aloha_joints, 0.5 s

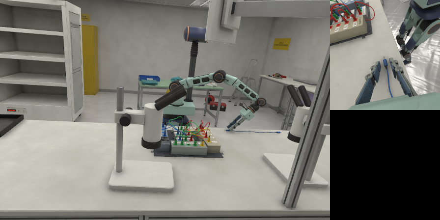R joints -62 63 3 58 -21 99 157, 328 396 35, 1 -68 -74, -100 -1 0, 33. Torso joints 430. Base. Camera 1754 -259 606, -95 10 -31, 8 99 8
[-1.077, 1.097, 0.055, 1.004, -0.360, 1.726, 2.746, 0.24, 0.430, 0.000, 0.000, 0.000]

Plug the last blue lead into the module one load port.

[-1.072, 1.099, 0.053, 1.037, -0.357, 1.682, 2.754, 0.00, 0.430, 0.000, 0.000, 0.000]
